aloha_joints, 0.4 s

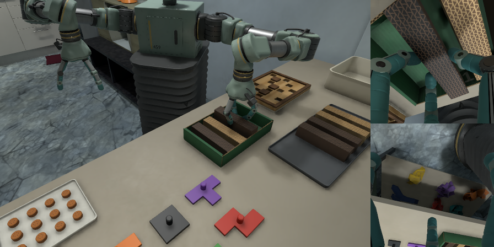R joints 108 41 -91 107 -114 119 72, 459 -187 972, 0 0 -100, -71 71 0, 142, tips 0 -82 146, 71 41 146, -71 41 147. L joints 90 69 -81 116 -129 123 -29, 412 368 885, 1 2 -100, 83 -56 0, 38, tips 0 32 147, 20 -14 145, -19 -14 144. Torso joints 250. Base. Camera 1089 376 1364, -76 -22 -61, -27 96 -1
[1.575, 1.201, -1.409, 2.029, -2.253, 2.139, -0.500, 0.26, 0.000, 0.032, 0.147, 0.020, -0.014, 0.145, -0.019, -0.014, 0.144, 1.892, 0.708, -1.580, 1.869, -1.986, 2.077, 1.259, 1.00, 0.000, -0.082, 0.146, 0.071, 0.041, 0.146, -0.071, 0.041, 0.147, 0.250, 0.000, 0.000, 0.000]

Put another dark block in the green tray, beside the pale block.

[1.516, 1.211, -1.405, 2.010, -2.243, 2.067, -0.490, 0.16, 0.000, 0.022, 0.144, 0.015, -0.008, 0.142, -0.015, -0.009, 0.143, 1.892, 0.708, -1.580, 1.868, -1.986, 2.077, 1.258, 1.00, 0.000, -0.082, 0.147, 0.071, 0.041, 0.146, -0.071, 0.041, 0.147, 0.250, 0.000, 0.000, 0.000]
